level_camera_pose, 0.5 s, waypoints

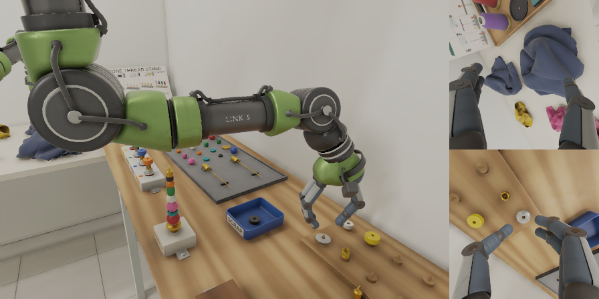R 208 349 451, -3 100 1, -100 -3 2, 35, tips 0 -27 145, 12 25 146, -12 25 147. L -645 270 1029, -5 83 56, -10 55 -83, 126, tips 0 75 145, 12 -74 147, -12 -74 147. Base. Camera 419, 0 40 92, 100 -1 0
R552587363497600501400497502035t500500500i500500500m500500500 L339568507495583556490555417126t500500500i500500500m500500500 B500500500

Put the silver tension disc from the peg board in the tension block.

R552596362498600500400498503036t500499501
